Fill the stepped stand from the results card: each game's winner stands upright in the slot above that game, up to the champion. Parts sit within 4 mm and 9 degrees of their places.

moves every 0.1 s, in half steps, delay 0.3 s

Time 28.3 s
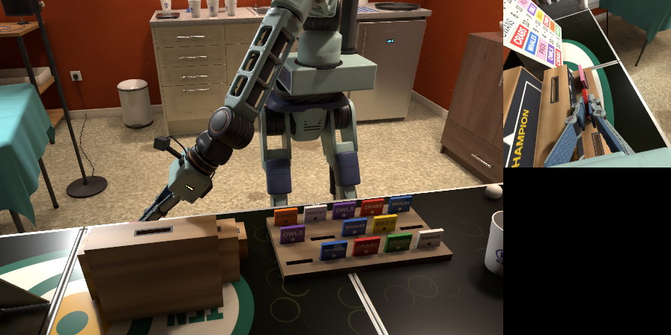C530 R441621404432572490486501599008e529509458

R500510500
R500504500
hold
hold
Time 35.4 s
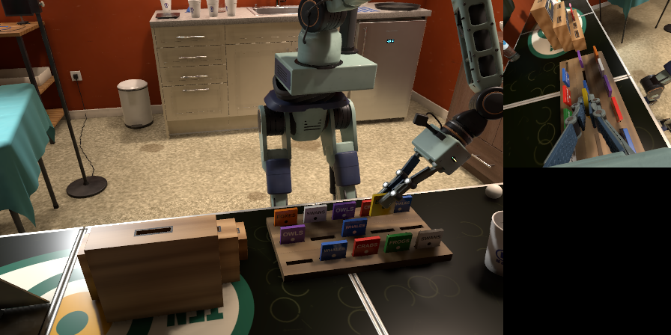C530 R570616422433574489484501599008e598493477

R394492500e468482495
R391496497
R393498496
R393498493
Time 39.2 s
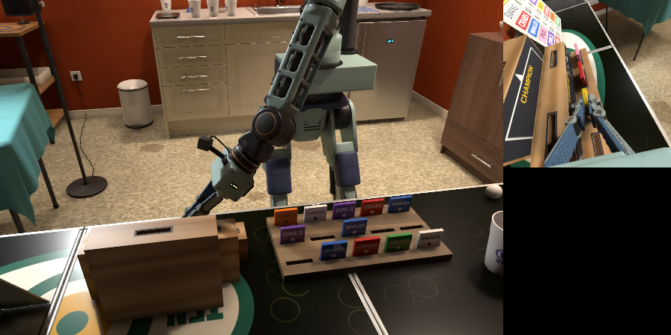C530 R462624407433574489485501599008e545504457

hold
hold
R500502500500500500510
R500502500500500500507
hold
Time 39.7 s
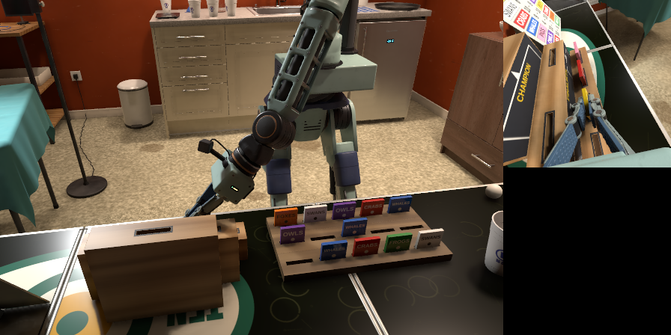C530 R462625407433573489485501599008e545505457

hold
hold
hold
R500482500
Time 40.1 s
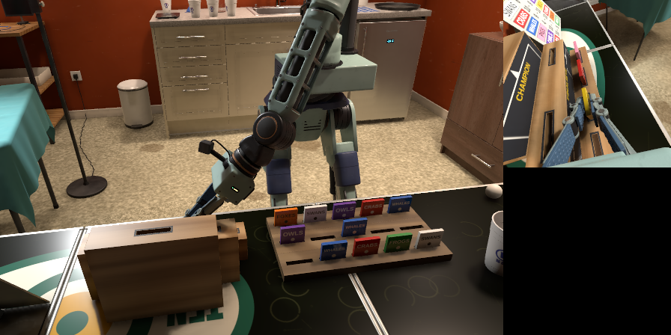C530 R462625407433573489485501599015e545506457

R500460500
R501440501
R508430503e503444525
R530436502
R554454506500502500515
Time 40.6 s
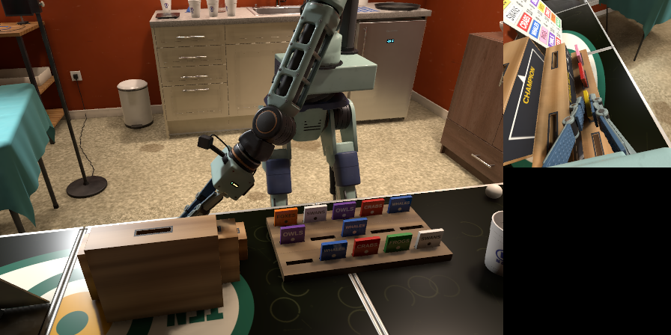C530 R462619407433573488485502599015e544499459

R578474508
R596492510
R606508511
R605518513
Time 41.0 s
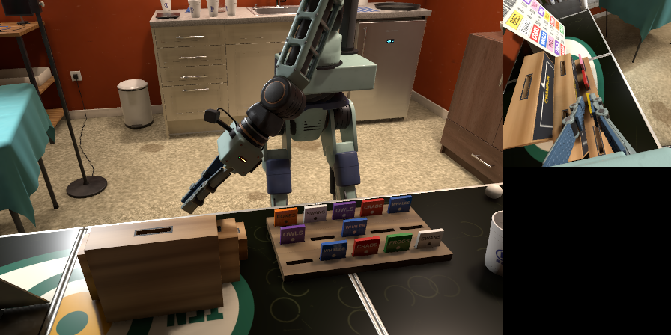C530 R470607408433573488485502599017e551489464

R600522511501500499500
R603528511
R603530511
R600532511
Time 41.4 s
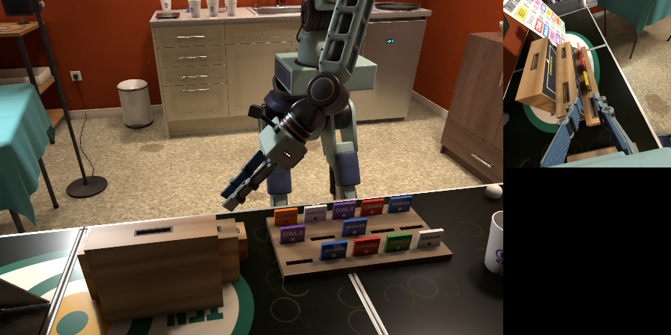C530 R493609410433573488485502599030e564488466

R589534511
R578538508
R549534505
R530528502
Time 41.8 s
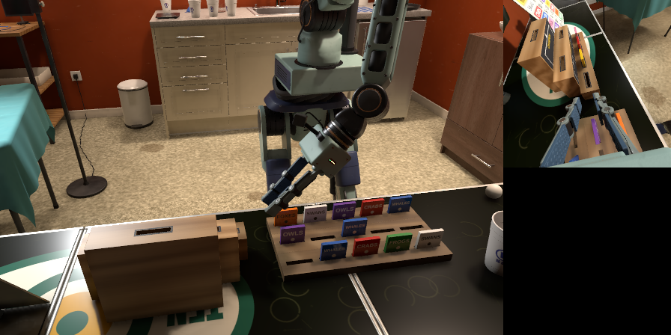C530 R515616413433574489485502599030e576491467

R511516500
hold
hold
hold
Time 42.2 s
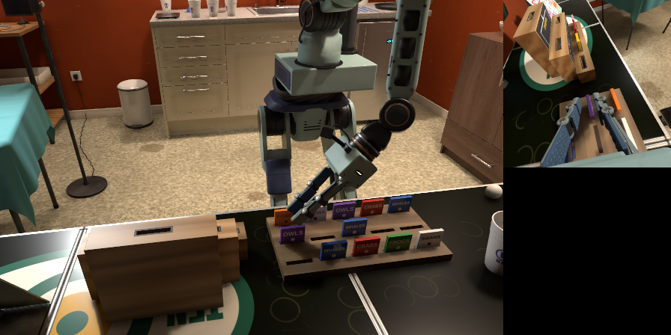C530 R525622414433574489485501599030e580496466

hold
R493518499501500501500
R486538497
R486546497e509542483
R490544498
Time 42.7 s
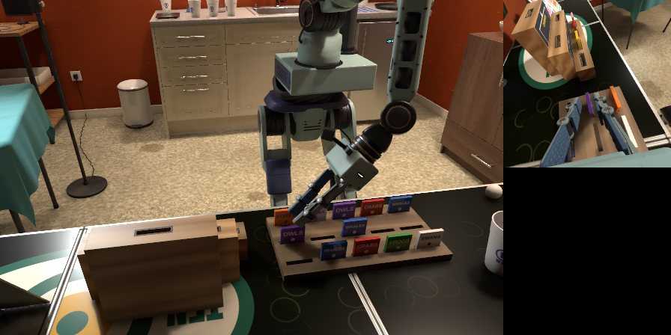C530 R525623414434574489485501599030e580497465

R497532500
R500520500
R500508500
hold
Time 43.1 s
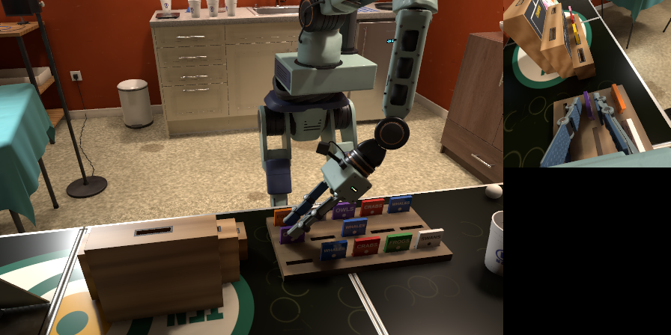C530 R522632413433573490485500599030e581505462

hold
R500500500500500500470
hold
hold
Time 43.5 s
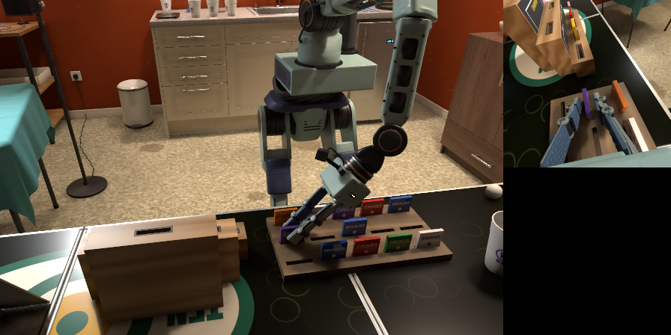C530 R522634413433573489485501599030e581506462

hold
hold
hold
hold
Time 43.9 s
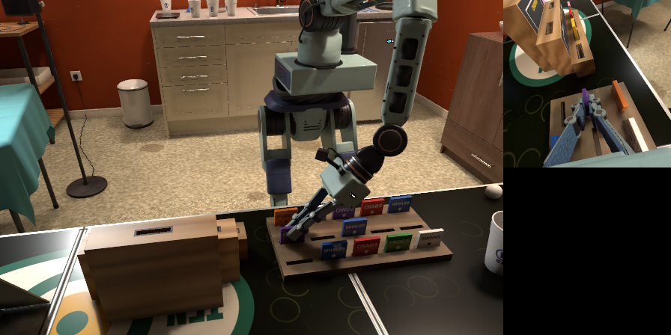C530 R522634413433573489485501599008e581506462

hold
R500484500
R497466500
R487454498
R470450498
